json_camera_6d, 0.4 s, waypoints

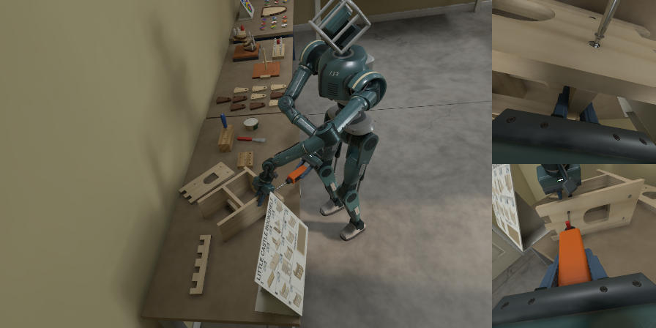R 273 51 1758, -64 77 1, -58 -49 65, 42. L 59 188 1670, -25 87 42, 58 48 -65, 18. Base. Camera 1386, -17 -71 -68
{"right": {"position": [0.273, 0.051, 1.758], "rotation": [-0.505, -0.412, -0.758, -0.579, -0.490, 0.652], "gripper": 0.042}, "left": {"position": [0.059, 0.188, 1.670], "rotation": [0.772, -0.078, 0.630, 0.582, 0.483, -0.654], "gripper": 0.018}, "base": [0.000, 0.000, 0.000]}

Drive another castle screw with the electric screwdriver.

{"right": {"position": [0.266, 0.053, 1.756], "rotation": [-0.504, -0.417, -0.757, -0.577, -0.489, 0.654], "gripper": 0.032}, "left": {"position": [0.062, 0.186, 1.673], "rotation": [0.775, -0.078, 0.628, 0.579, 0.485, -0.655], "gripper": 0.000}, "base": [0.000, 0.000, 0.000]}
